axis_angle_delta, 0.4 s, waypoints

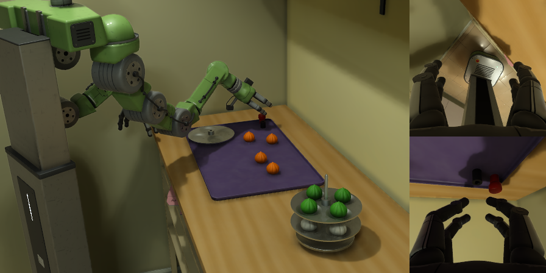R 764 -62 939, 72 -20 -67, 27 96 0, 30, tips 19 -23 146, 18 23 147, -18 23 147, -18 -23 147. L 344 194 901, 0 0 -100, 31 -95 0, 126, tips 18 74 147, 18 -74 147, -18 -74 147, -18 74 147. Base. Camera -632 -1531 1663, 55 74 -38, 78 -62 -6

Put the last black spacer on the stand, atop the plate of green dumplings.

right position: 0.5 -0.3 -4.7; rotation: -0.08 0.15 0.98 0.5; gripper: 3.1; thumb: 0.0 0.0 0.0; index: 0.0 0.0 0.0; middle: 0.0 0.0 0.0; ring: 0.0 0.0 0.0
base: 0.0 0.0 0.0
